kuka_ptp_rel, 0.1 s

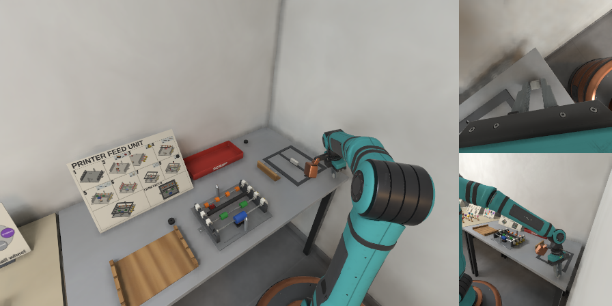R joints 66 3 115 -20 56 -107, 256 -585 28, -20 -24 -95, -78 63 0, 23. Camera 143 375 793, 51 -61 -61, -78 -63 -1

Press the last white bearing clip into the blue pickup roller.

GRIP(0.0)
